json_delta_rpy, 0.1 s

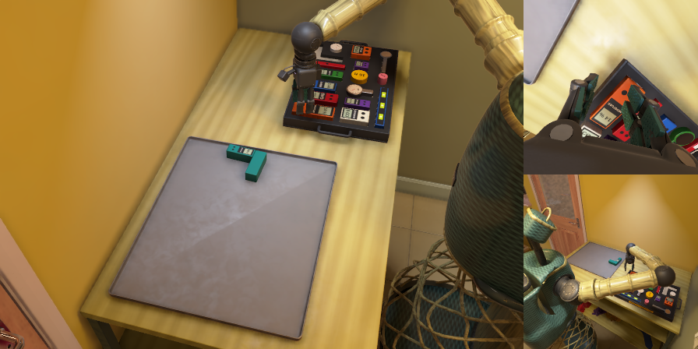R 671 -248 904, -1 0 -100, 52 -85 0, 52. Base. Camera 326 936 1899, 26 -63 -73, -93 -38 0

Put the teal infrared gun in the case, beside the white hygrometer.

{"arm": {"position": {"x": 3.5, "y": 14.5, "z": 0.1}, "rotation": {"roll": -0.1, "pitch": 0.2, "yaw": 4.1}}}
